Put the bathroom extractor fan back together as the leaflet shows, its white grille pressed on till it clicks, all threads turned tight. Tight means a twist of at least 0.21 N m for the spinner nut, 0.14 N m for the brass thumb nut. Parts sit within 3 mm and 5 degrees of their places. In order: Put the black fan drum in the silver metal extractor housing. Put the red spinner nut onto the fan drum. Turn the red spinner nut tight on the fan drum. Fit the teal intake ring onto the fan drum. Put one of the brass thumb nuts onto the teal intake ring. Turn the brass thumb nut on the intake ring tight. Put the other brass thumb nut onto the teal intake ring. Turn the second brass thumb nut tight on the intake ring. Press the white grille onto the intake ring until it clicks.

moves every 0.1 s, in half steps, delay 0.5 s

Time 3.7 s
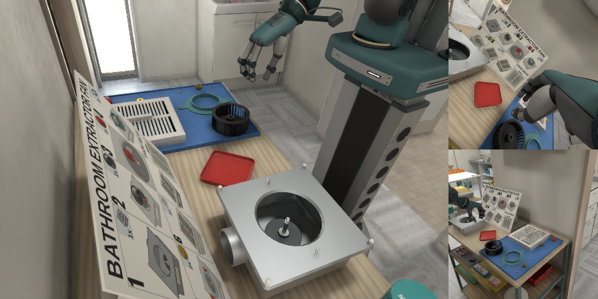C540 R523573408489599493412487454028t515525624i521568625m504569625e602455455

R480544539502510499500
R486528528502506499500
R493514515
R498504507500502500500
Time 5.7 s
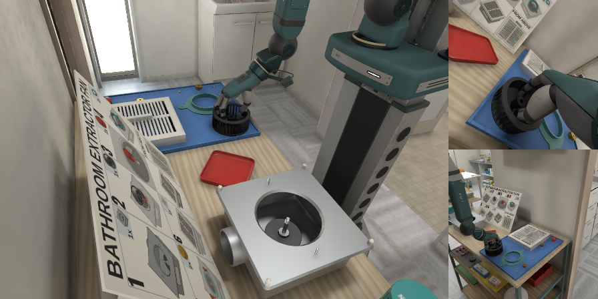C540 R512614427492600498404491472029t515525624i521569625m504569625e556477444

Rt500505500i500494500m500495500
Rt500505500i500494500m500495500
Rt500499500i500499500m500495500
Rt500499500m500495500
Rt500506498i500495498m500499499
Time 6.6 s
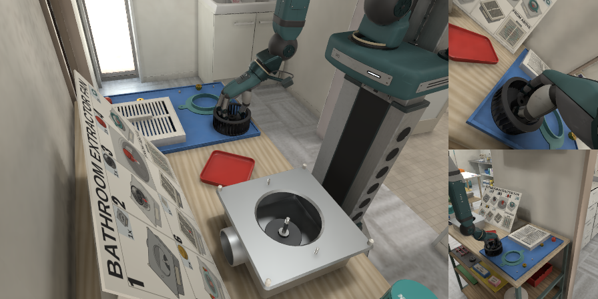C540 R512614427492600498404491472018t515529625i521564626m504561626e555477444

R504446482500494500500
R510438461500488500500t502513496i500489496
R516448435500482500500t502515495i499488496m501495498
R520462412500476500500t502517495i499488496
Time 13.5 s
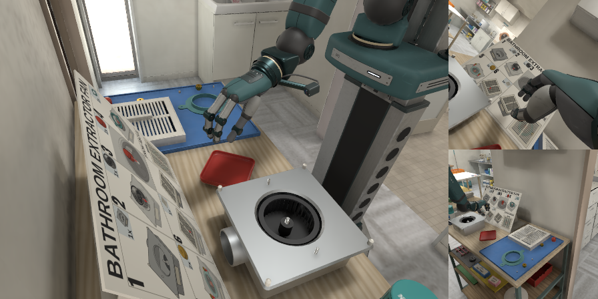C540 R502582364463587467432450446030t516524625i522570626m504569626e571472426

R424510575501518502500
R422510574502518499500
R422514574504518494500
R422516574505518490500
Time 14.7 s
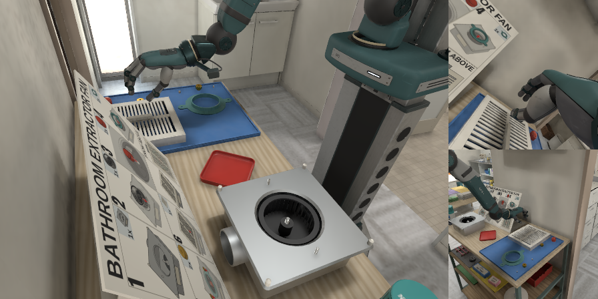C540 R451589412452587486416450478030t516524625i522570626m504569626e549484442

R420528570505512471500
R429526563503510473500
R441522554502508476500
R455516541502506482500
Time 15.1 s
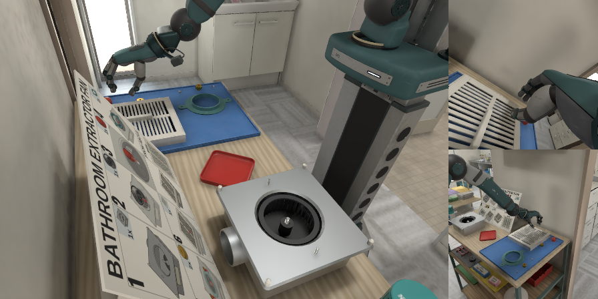C540 R435595428471596495406471485030t516524625i522570626m504569626e542492448

R470512529501504491500
R486506515501502497500
hold
R500498500500500500500
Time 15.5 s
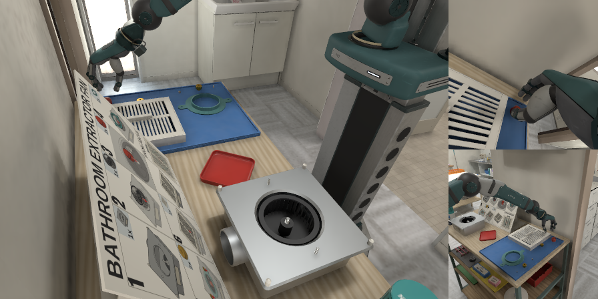C540 R420601442493600499401493493030t516524625i522570626m504569626e532509453

hold
hold
R500516500t500496500i500503500m500504500
R501532502
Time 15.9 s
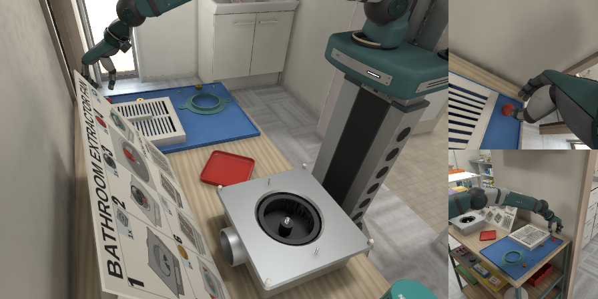C540 R415604447500600500400500495030t516524625i522570626m504569626e528524456

R501542502
R500546500
R500540500
R500530500
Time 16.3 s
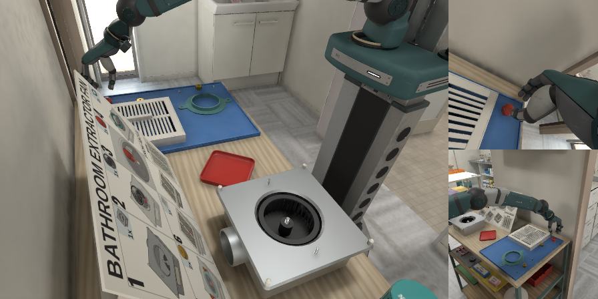C540 R415604447500600500400500495030t516524625i522570626m504569626e528524456

R500516500
R500504500
hold
hold
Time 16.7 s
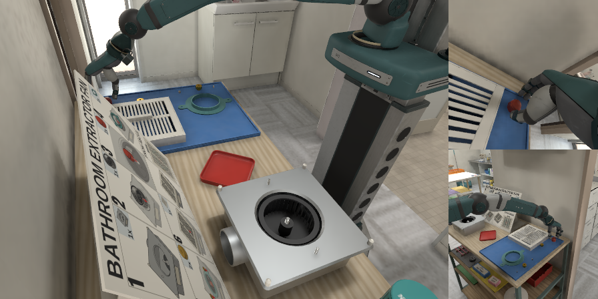C540 R415613447500600500400500495037t515520625i522573626m504573626e527530456

R500500500t500507500i499493500m500494500
hold
Rt500506500i500493500m500494500
Rt500505500i500493500m500494500
Rt500502500i500497500m500494500
Rt500500499m500494499
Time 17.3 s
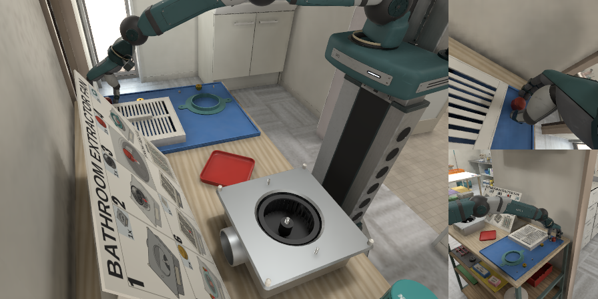C540 R415616447500600500400500495037t515520625i522573626m504573626e526533456

Rt500504499i500494499m500499499
Rt500511498i500491498m500499499
Rt501514497i500491497m500498499
Rm500497499
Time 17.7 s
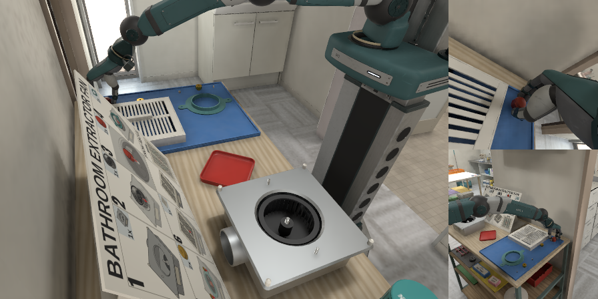C540 R415616447500600500400500495023t515527625i521565626m504566626e526533456

R500496500t502513497i499491497m500496499
R500480500t502513497
R503460497
R518448485500498500500t502514496i499490497
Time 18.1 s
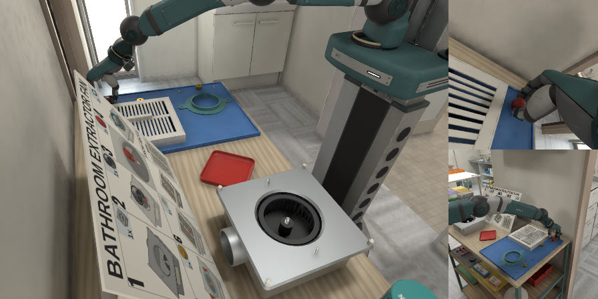C540 R415616447500600500400500495021t515526625i521563626m504563625e526533456

R533446467500496500500
R554458448500492500500t503515496i499489497
R570474433500488500500t503515496m501496498
R576480427499488498500t503516496i499488496m501495498
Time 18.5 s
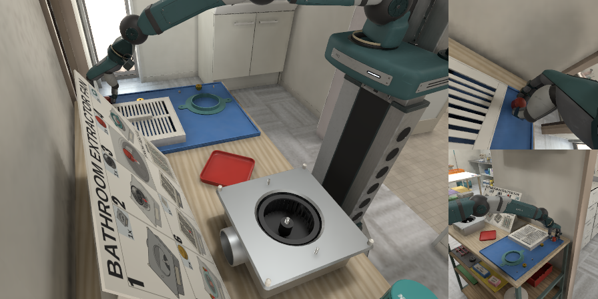C540 R415614447500600500400500495020t514527625i521563626m504563625e527532456

R578480424499488498500
R578482424499486498500
R578482424501484497500m500496498
R577482423501484497500
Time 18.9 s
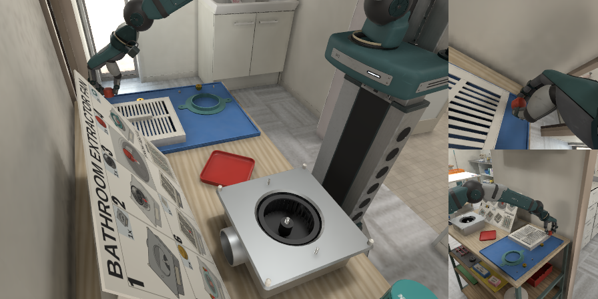C540 R422604440499600500400499492020t515528624i521563626m504563626e530514453

R577482423499486498500
R577482423499484498500
R577480423500484500500
R577480423499484498500
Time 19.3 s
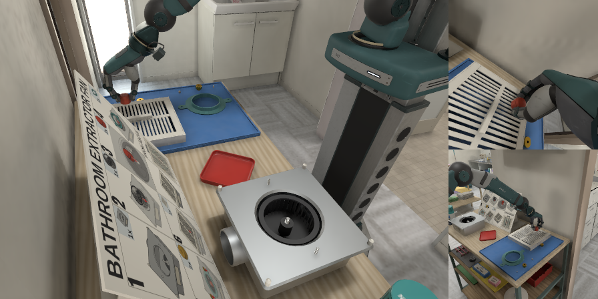C540 R439600425499600500402499482020t516527625i521563626m504562625e538497447

R577482423499482498500
R577482423499482498500
R579482422499482498500
R579484422500480500500
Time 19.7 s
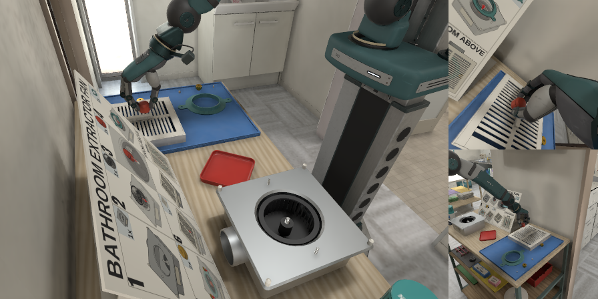C540 R456596408499600500405499470020t516527625i521563626m504562625e547487440

R579488422500480500500
R580492419499480498500
R580494419499480498500
R579498422499480498500
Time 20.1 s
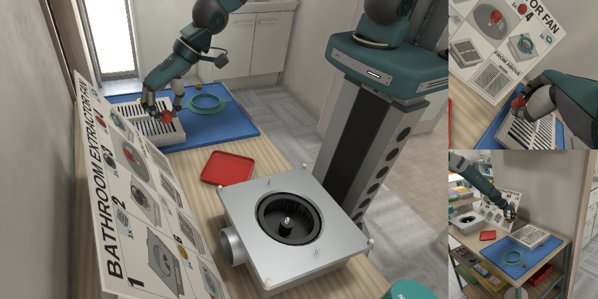C540 R472592392499600500409499458020t516527625i521563626m504562625e556479435

R579500422499480498500
R581502421500478500500
R583504421500478500500
R583504421499480498500
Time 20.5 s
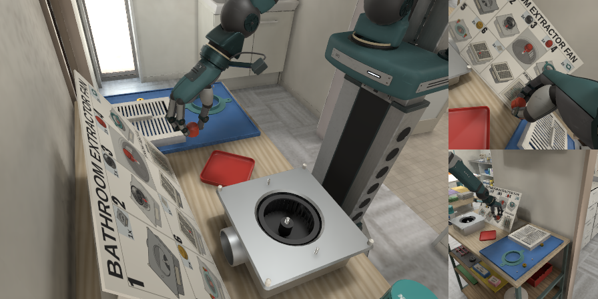C540 R489589376499600500417499445020t516527625i521563626m504562625e565475429

R581502421499480498500
R581502423500478500500
R580504426500478500500
R569512436500484500500
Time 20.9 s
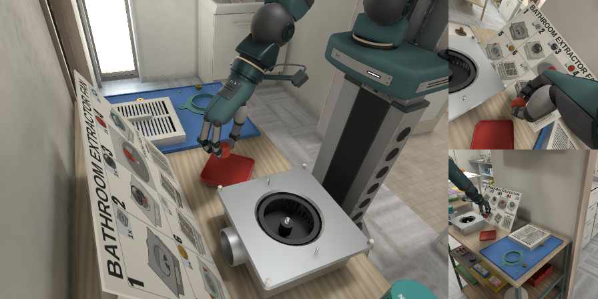C540 R506589359499600500427500432020t516527625i521563626m504562625e571474423

R553524450497488499500
R528530471
R512530492500498500500
R504518499
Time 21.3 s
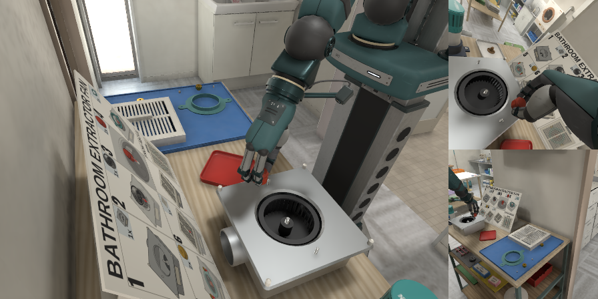C540 R523589342500600500439500421020t516527625i521563626m504562625e577475416

hold
hold
hold
R500512500
